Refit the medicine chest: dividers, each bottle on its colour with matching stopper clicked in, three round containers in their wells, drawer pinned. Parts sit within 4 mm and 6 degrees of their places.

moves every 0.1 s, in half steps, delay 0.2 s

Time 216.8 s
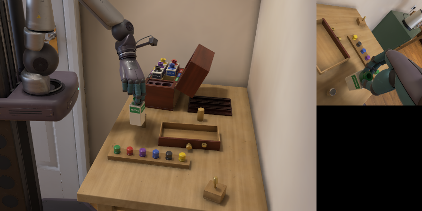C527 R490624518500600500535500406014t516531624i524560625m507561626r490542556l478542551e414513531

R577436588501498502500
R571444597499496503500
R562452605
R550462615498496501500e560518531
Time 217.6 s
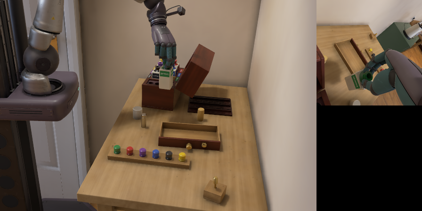C527 R513606553498600497538498408014t516531624i524560625m507561626r490542556l478542551e432517540

R507504631498494504500
R505516627
R504528614499496503500
R502538582
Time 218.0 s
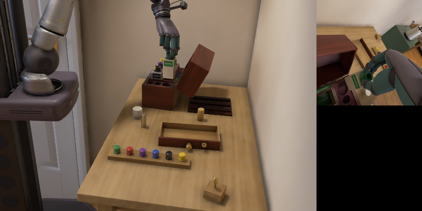C527 R516606576496600495541497409014t516531624i524560625m507561626r490542556l478542551e442524551

R501544549500498500500
R500532519
hold
hold
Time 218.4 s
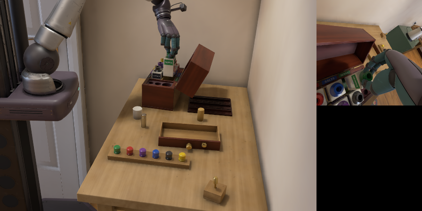C527 R516613590495600494542497409014t516531624i524560625m507561626r490542556l478542551e447529559

hold
Rt502519494i498493498m499488495r499501500
R498502497
R498506497501498502500
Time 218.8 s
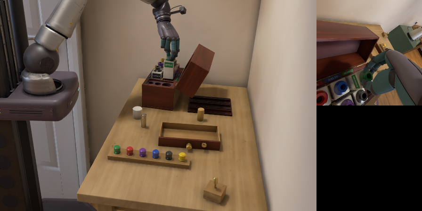C527 R516614590495600495542497409014t516531624i524560625m507561626r490542556l478542551e447529559

R498510497
R498512497
R498512497
R498512497
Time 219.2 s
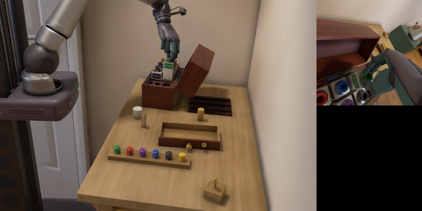C527 R516617590494600495543498410014t517532624i523560625m506561626r490543556l478542551e448530559

R497510499
R497510499
R497510499
R498512497
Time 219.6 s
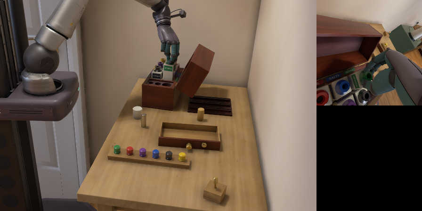C527 R516619590494600495543498410014t517532624i523560625m506561626r490543556l478542551e448530559

R498512497t500518494i499492497e508504497
R498510497
R499510498
R499510498
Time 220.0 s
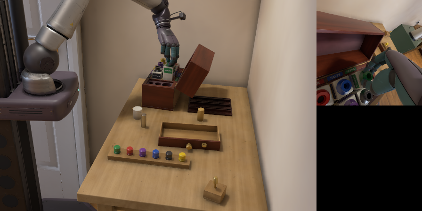C527 R516621590494600495543498410014t516531624i524560625m506561626r490543556l478542551e449531559

R498512497
R498512497
R496512498
R497510499
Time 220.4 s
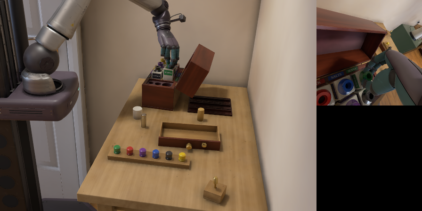C527 R516623590494600495543498410014t516531624i524560625m506561626r490543556l478542551e450532560

R497510499
R499510498
R498512497
R498512497
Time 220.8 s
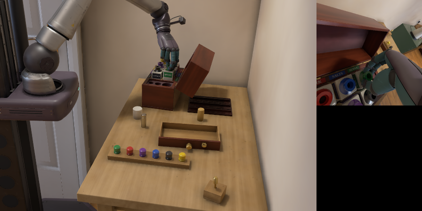C527 R516626590494600495543498410014t516531624i524560625m506561626r490543556l478542551e451532561

R496512498
R497510499
R497508499
R499498498
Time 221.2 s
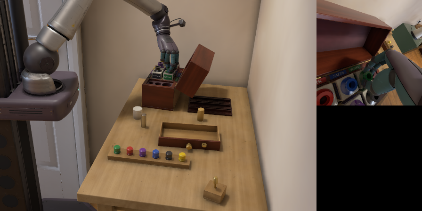C527 R516628590494600495543498410014t516531624i524560625m506561626r490543556l478542551e451533561

hold
hold
Rt499518494i499493498m499488494
hold
hold
